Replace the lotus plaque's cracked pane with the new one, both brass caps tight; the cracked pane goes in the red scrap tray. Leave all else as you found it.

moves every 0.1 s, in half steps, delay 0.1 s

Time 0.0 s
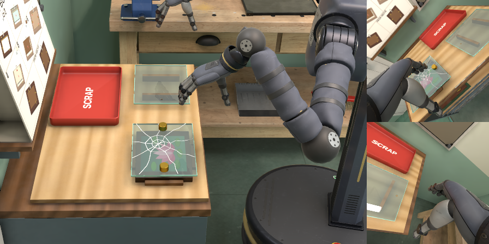C537 R502736694500600500402500518096t515488623i521606624m504606625r487607622l472604602e556708763 L522735588500600500598500482096t515512623i521394624m504394625r487393622l472396602e594740548

hold
B500500502
B500500508
B500500517
B500500527
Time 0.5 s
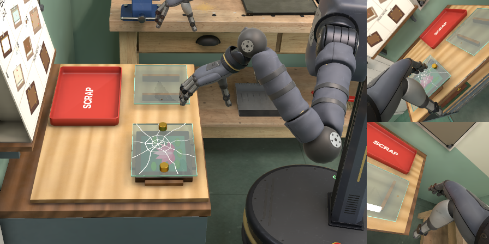C537 R501736692500600500401500516096t515488623i521606624m504606625r487607622l472604602e554708761 L524735586500600500599500484096t515512623i521394624m504394625r487393622l472396602e596740547

L502500496 B500500535
B500500542
R501500498 B500500549
R501500498 B500500556
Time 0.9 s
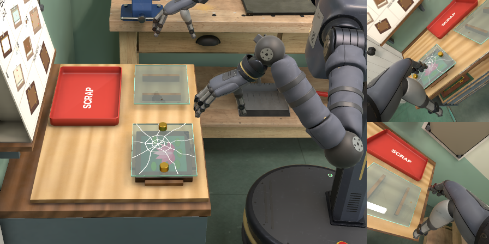C537 R500736675500600500400500504096t515488623i521606624m504606625r487607622l472604602e544708750 L536735572500600500600500496096t515512623i521394624m504394625r487393622l472396602e612740543

B500500563
R501498498 L503500499 B500500568
R501498498 B500500573
B500500577
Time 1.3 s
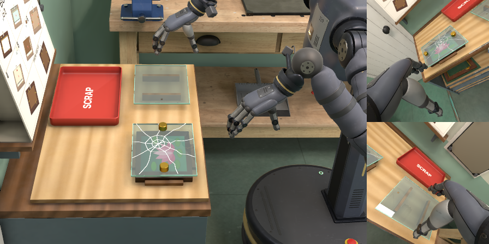C537 R503736647500600500401500484096t515488623i521606624m504606625r487607622l472604602e531708729 L559735553500600500599500516096t515512623i521394624m504394625r487393622l472396602e639741540

B500500580
B500500582
B500500584
B500500585
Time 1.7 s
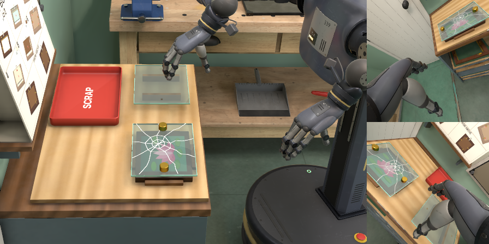C537 R514736614500600500408500461096t515488623i521606624m504606625r487607622l472604602e522708701 L590735537500600500592500539096t515512623i521394624m504394625r487393622l472396602e671741544

B500500585
B500500583
B500500581
B500500578
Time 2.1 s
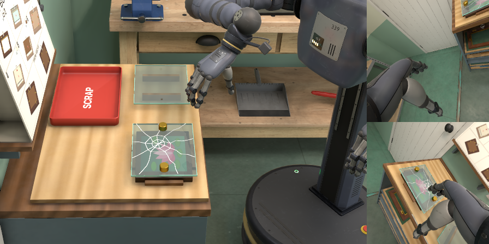C537 R533736585500600500421500439096t515488623i521606624m504606625r487607622l472604602e519708671 L626735529500600500579500561096t515512623i521394624m504394625r487393622l472396602e703741556

B500500574
B500500569
B500500564
B500500558
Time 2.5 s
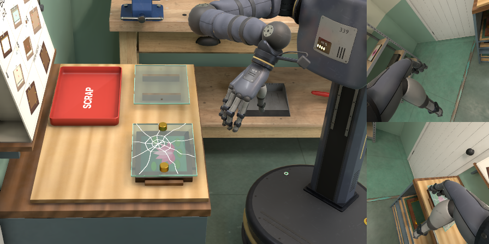C537 R554736565500600500435500424096t515488623i521606624m504606625r487607622l472604602e522708646 L657735529500600500565500576096t515512623i521394624m504394625r487393622l472396602e726741571

B500500551
B500500543
B500500535
R497500501 L497500501 B500500528
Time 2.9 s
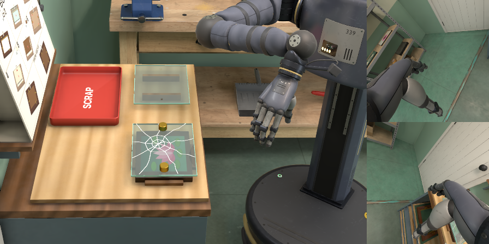C537 R570735554500600500446500416096t515488623i521606624m504606625r487607622l472604602e527708631 L676735533500600500554500584096t515512623i521394624m504394625r487393622l472396602e739741584

B500500520
R497500501 L498498499 B500500511
R496500503 L496498498 B503500503
B512500499
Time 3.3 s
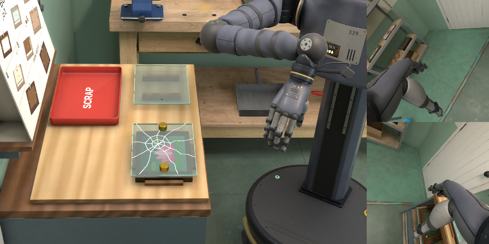C537 R574735552500600500449500414096t515488623i521606624m504606625r487607622l472604602e529708626 L681735534500600500551500586096t515512623i521394624m504394625r487393622l472396602e743740587

B526500499
B540500499
B551500499
B559500499
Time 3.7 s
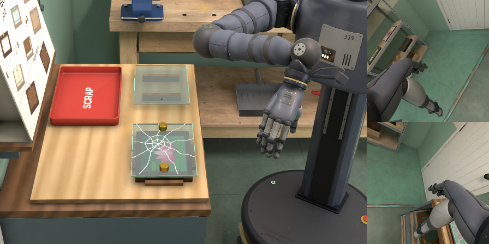C537 R566735539500600500449500414096t515488623i521606624m504606625r487607622l472604602e521708614 L673735521500600500551500586096t515512623i521394624m504394625r487393622l472396602e735740574

B562500500
B560500500
B554500500
B545500500
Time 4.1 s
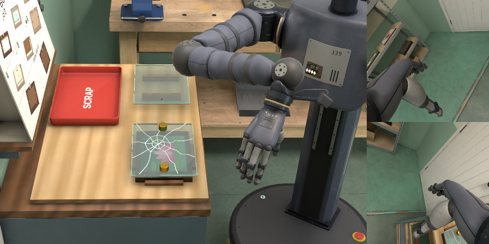C537 R552736517500600500449500414096t515488623i521606624m504606625r487607622l472604602e508708592 L659735498500600501551500586096t515512623i521394624m504394625r487393622l472396602e722740552

B534500500
B519500500
B506500498
B500500491
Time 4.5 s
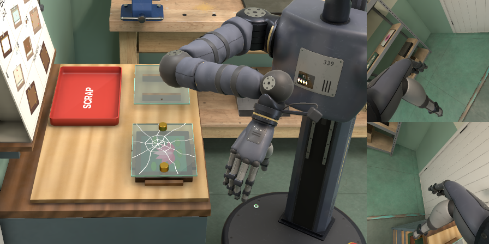C537 R547736508500600500449500414096t515488623i521606624m504606625r487607622l472604602e503708584 L654735490500600501551499586096t515512623i521394624m504394625r487393622l472396602e717740543

B499500480
B500500468
L495502497 B500500457
R496502500 L496500500 B500500447
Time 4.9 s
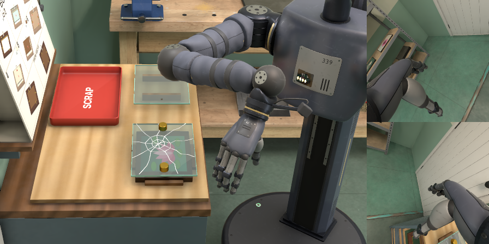C537 R538736515500600500442500419096t515488623i521606624m504606625r487607622l472604602e499708594 L642735488500600500558500581096t515512623i521394624m504394625r487393622l472396602e709740535

B500500439
R498498504 L498498504 B500500432
B500500427
B500500423
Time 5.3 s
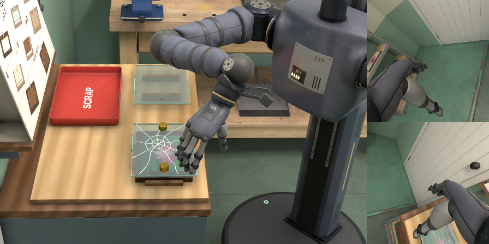C537 R516736533500600500427500432096t515488623i521606624m504606625r487607622l472604602e494708617 L613735485500600500573500568096t515512623i521394624m504394625r487393622l472396602e688740519

R501500503 B500500420
L500498500 B500500419
B500500420
B500500423
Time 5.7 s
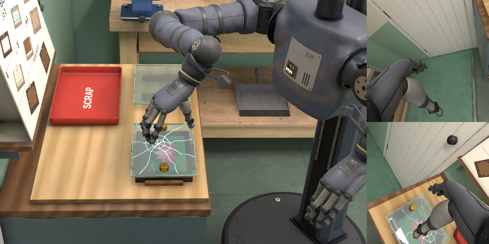C537 R495736559500600500413500451096t515488623i521606624m504606625r487607622l472604602e494708646 L579735490500600500587500549096t515512623i521394624m504394625r487393622l472396602e659740504

B500500426
B500500432
B500500439
L502500501 B500500448
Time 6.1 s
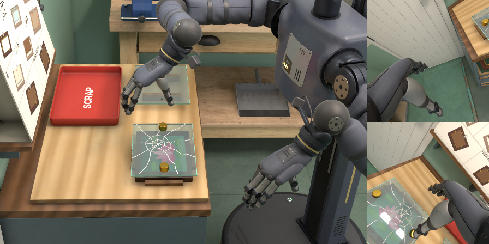C537 R483736585500600500405500470096t515488623i521606624m504606625r487607622l472604602e499708671 L550735500500600500595500530096t515512623i521394624m504394625r487393622l472396602e632739498

B500500458
R501498498 L503500499 B500500468
B500500479
R502500496 L503500499 B500500490
